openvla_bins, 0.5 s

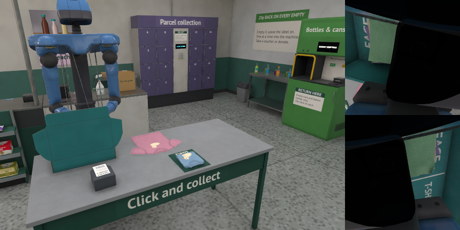R -615 233 1656, 9 97 23, 45 17 -88, 5. L -519 215 1702, 5 98 21, -45 -16 88, 4. Base. Camera 830, -1 -94 -34

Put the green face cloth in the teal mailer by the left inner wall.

127 122 129 134 127 130 92 127 122 129 134 127 131 94 128 128 128
